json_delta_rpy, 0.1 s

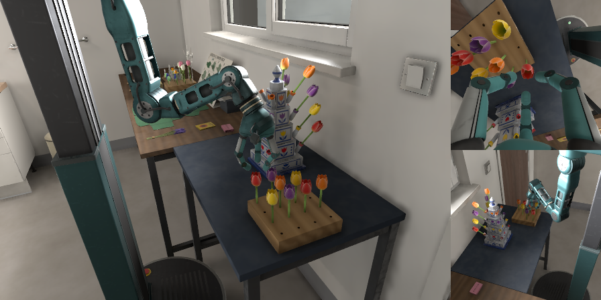R 366 -191 184, -1 1 -100, -62 79 1, 39, tips 0 -28 153, 24 14 153, -24 14 152. Base. Camera 138 -882 608, 18 87 -46, 97 -23 -7

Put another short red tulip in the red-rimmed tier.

{"arm": {"position": {"x": -0.6, "y": -0.6, "z": -0.6}, "rotation": {"roll": -0.2, "pitch": 0.0, "yaw": -0.1}}}
